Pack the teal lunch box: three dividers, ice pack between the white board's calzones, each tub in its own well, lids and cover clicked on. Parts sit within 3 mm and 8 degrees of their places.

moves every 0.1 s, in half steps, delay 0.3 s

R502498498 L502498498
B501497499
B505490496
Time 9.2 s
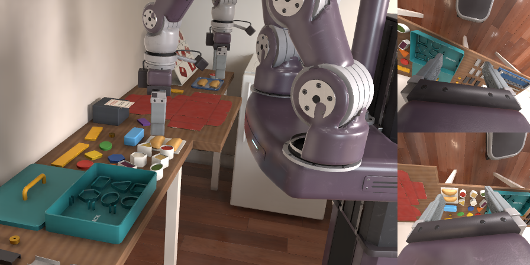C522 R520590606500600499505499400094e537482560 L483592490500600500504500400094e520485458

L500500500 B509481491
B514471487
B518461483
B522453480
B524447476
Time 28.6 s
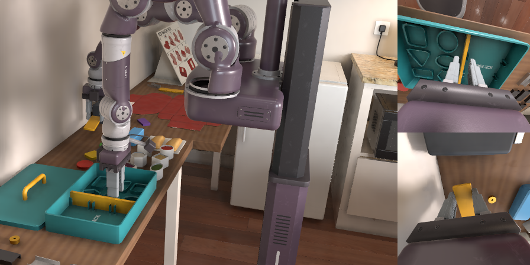C522 R410653662490599504599510496039e460545640 L454650520500600500477500403024e464523519

R525450400517490564500 L466446587507554493500
R507464378506486553500 L464450589507560493500
R499476363497482546500 L464452589507562493500
R504484358493478544500 L466450589507562491500
R514486355489476543500 L466450591509560491500
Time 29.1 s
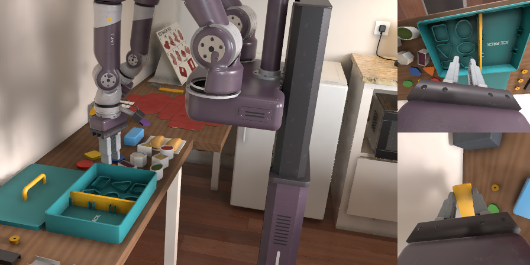C522 R419634649439575523578562507039e468522631 L448634536505600503445505417024e456508531

R522488356483474544500 L466450589509556493500
R531492363481474542500 L467456585509550495500
R538494373480474538500 L469464577507540495500
R536494393480476534500e475582433 L475474564505530494500
R529494417483480526500 L481482548504520496500
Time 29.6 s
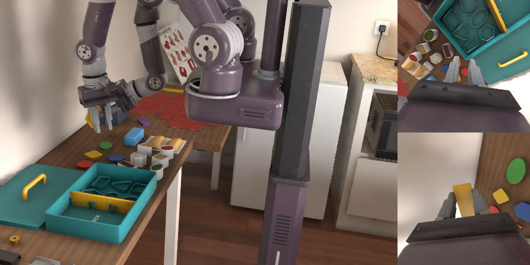C522 R422629614412547506547587513039e466533611 L438622559513599504411514457024e458502543

R520498444488484519500 L486492535504512498500
R512500465493490513500 L494502521
R508500483495494508500 L499504512
R505500490
L500500500
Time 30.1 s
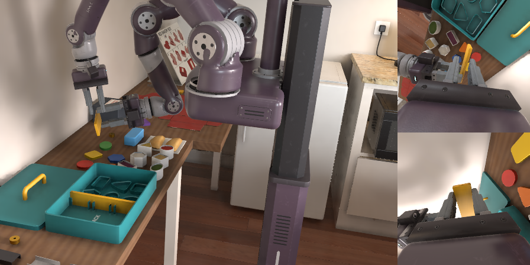C522 R429627589404522484521598505039e464549595 L432616575518598503404519481024e458505549

hold
hold
hold
hold
hold
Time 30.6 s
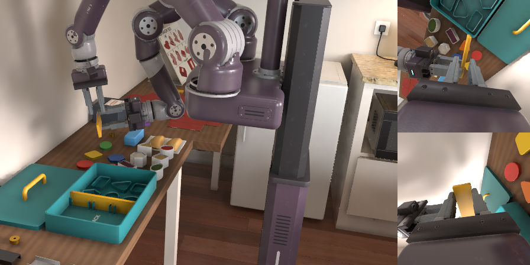C522 R430627587404518481518598504039e464551593 L431617576518598504403519482024e457506550

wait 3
L504510500
L506520501
L506528501500502502500
R502498500 L506530501
L506526501
L504516500
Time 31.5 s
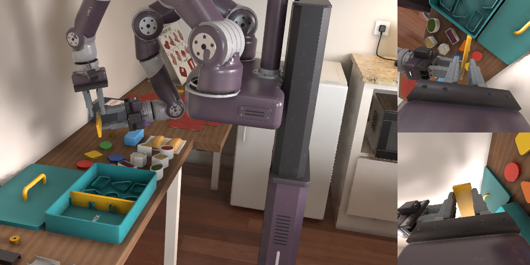C522 R430627587404518481518598504039e464551593 L432619576518598504403519482024e457507551

L502508500
hold
hold
hold
L502500498
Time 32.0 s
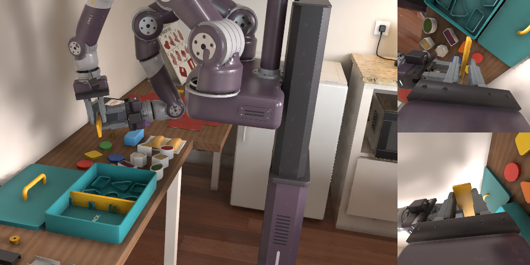C522 R430627587404518481518598504039e464551593 L432625576517598504403518482024e455511552

hold
hold
L502498500
L502498500500500500476
hold
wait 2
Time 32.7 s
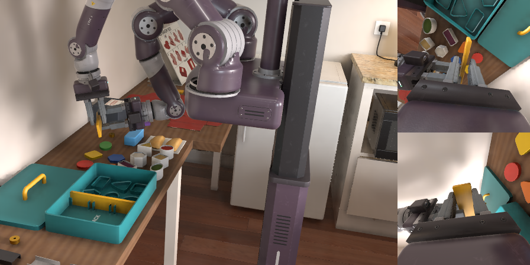C522 R430627587404518481518598504039e464551593 L432625576517598504403518482024e455511552

hold
hold
R502498500500500502515
hold
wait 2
R512500503500500496500
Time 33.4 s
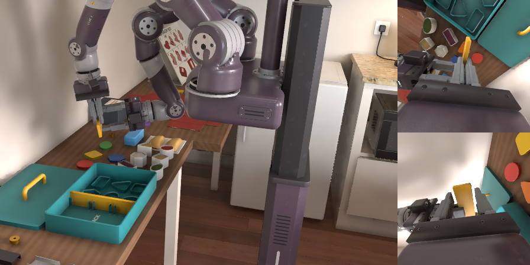C522 R430627587403518481517598504054e464552593 L432625576517598504403518482007e455511552

R529502509501502492500
R530506536505508476500
R518512576511520453500
R524516609513528433500 L503500492
R557518623511532423500 L503502476500502502500
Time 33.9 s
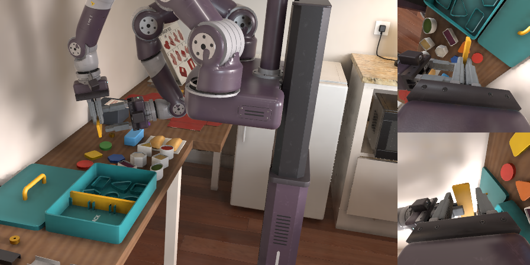C522 R434627589404522482522597504054e464551594 L432625576517598504403518482007e455511552

R575520627505534416500 L504508448502506504500
R569522626500534411500 L505514416503510506500
R558522611492532409500 L506520390503514508500
R555518587484526410500 L506522376503518510500
R542510555484518428500 L504520390501518510500
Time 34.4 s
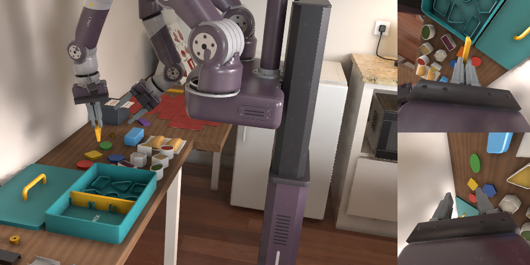C522 R445632618435576506576565498054e464525613 L433627569516599504402516486007e454510549

R525504525491508457500 L505514422499514508500
R511502505494504477500 L504508448497510506500
R506502499496502485500 L505506458497508506500
R504502500495500487500 L504506460498508504500
R502502500497500488500 L505506458500508504500
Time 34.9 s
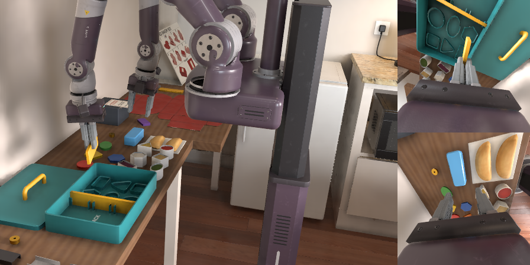C522 R455637633489599503597512480054e469510629 L433632544509599505400509499007e451509534

R504504500497500488500 L501508452500508504500
R506508499 L503514422497512506500
R506510499498500498500 L506520390495518510500
R502508498 L507526380495518510500
L508532390495516508500
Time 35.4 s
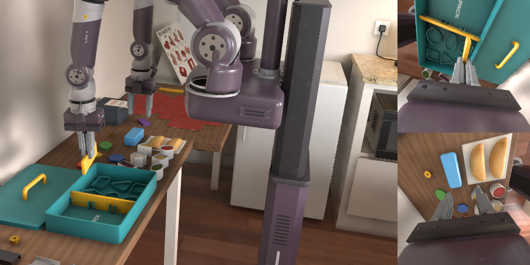C522 R456638633500600500598500480054e467511630 L434634532506600504400506507007e450509527

L507534418494512503500
L506534446
R502500502 L503526474498502502500
L501516490
L502506498
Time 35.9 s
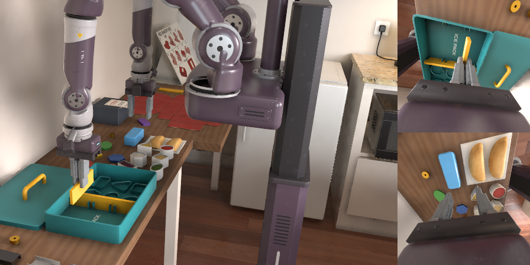C522 R456639633500600500598500480054e465512630 L435642506501600501402501521007e448515508

L504502500
hold
L502500500
hold
hold
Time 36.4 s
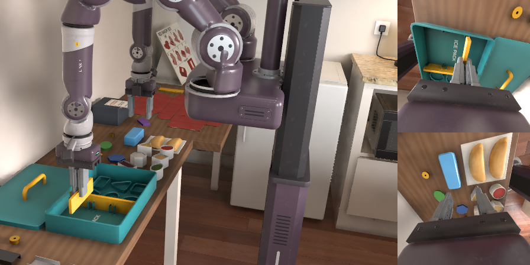C522 R456640633500600500598500480054e465513630 L435646504500600500402500521007e446519505

hold
L500500502500502500500
L498504502
L498508502
L502512500
L504516500
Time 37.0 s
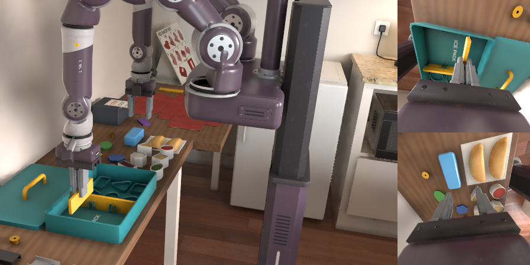C522 R456640633500600500598500480054e465513630 L435646504501600500402500522007e446519505

L502518500
L502520500
L502520500
L502520500
L502522500
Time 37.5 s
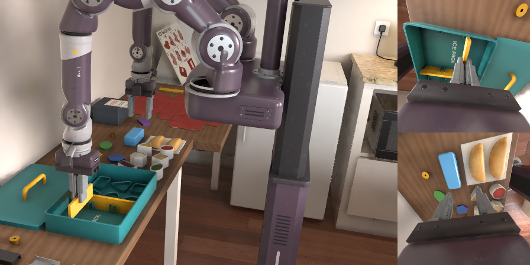C522 R456640633500600500598500480054e465513630 L434650505501600500402501522007e445523505

L502520500
L502518500500500500500
L502516500
L502514500
L502510500
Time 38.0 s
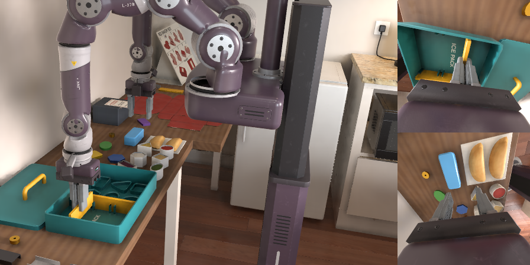C522 R456640633500600500598500480054e465513630 L434656505501600500402501522007e443529505

L502506500
hold
hold
L502498500
hold
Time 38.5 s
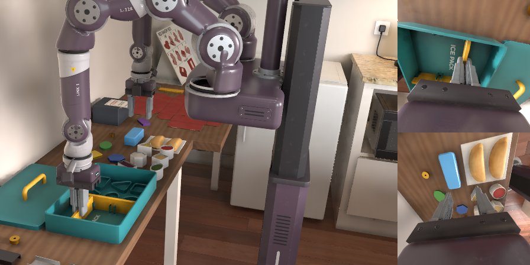C522 R456640633500600500598500480054e465513630 L434659505501600500402501522007e442532505

hold
hold
R502498500500500500497 L502498500500500500517
R502498500500500500497
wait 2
R501498508500504500500 L502492500
R503500527502510500500e499500506 L502478500e520482504
R506500555502524500500 L500454504
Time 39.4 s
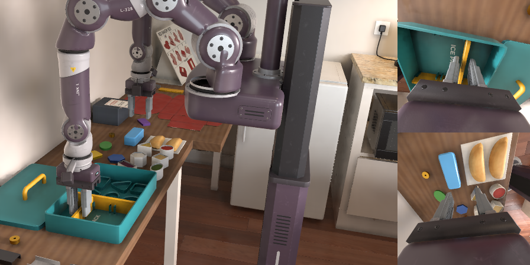C522 R456640633501600500598499480051e465512630 L434659505501600500402501522024e442532505

R508498591502546500500 L495424511
R505496615500566502500 L486410535
R506496625500578502500 L468420569
R504496625500584500500 L455436596
R505498623502586500500 L451450601
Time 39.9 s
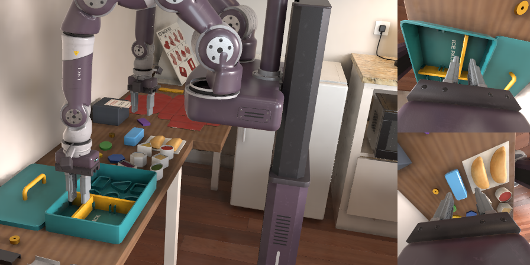C522 R457640647501600501590500457051e468513638 L433648506500600500402500522024e447524507

R505498619502586500500 L456462592
R507496619502586500500 L466474571
R507496619502584500500 L478484550
R507498621502578500500 L487494529
R506502613502566500500 L493500513
